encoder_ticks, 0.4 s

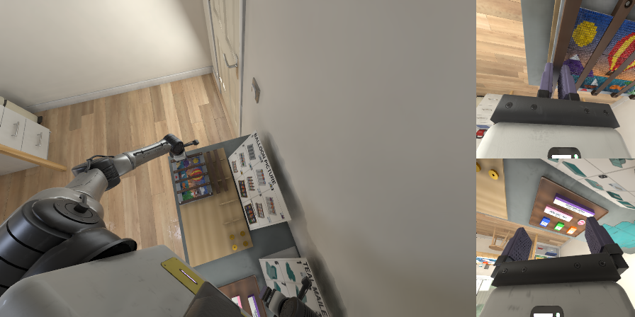R joints -48 -5 0 142 0 -105 1, 74 -210 1077, -20 7 -98, -7 -100 -6, 94. L joints 3 45 -32 67 51 -55 -34, 337 492 881, 0 0 -100, -63 -77 0, 13. Torso joints 673. Base. Camera 207 31 1796, 30 20 -93, 56 -83 0
1502,1996,2047,3659,2052,848,2055,94,2084,2565,1682,2813,2625,1425,1656,13,673,0,0,2048

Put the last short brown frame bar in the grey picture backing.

1503,1996,2047,3659,2052,847,2055,94,2094,2554,1679,2792,2624,1430,1645,0,673,0,0,2048
